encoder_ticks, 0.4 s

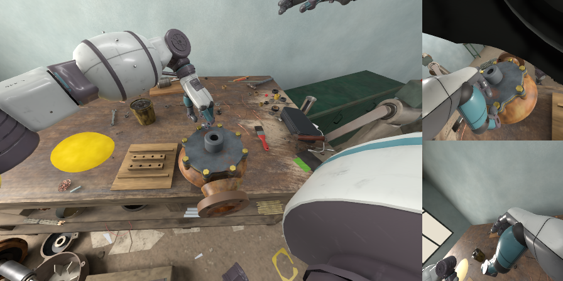R joints 33 137 -50 88 -134 -66 -34, 547 -679 507, 31 87 -38, 94 -34 -2, 84, tips 21 6 153, 30 110 155, 6 110 155. L joints 118 -3 -88 76 128 -93 -89, 546 -268 200, -4 1 -100, 99 17 -3, 14, tips 24 -34 133, 26 -82 135, 9 -54 92. Torso joints 424. Base. Head -38 48. Camera 203 -49 555, 52 -42 -74, -62 -78 0
2428,3611,1478,3047,528,1293,1665,84,21,6,153,30,110,155,6,110,155,3391,2017,1047,2914,3507,986,1032,14,24,-34,133,26,-82,135,9,-54,92,424,0,0,2048,1611,2594

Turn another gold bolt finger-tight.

2428,3611,1478,3048,528,1294,1665,84,21,6,153,30,110,155,5,111,155,3418,2066,1061,3025,3528,1079,1171,13,24,-34,133,26,-82,135,9,-54,92,424,0,0,2048,1611,2594
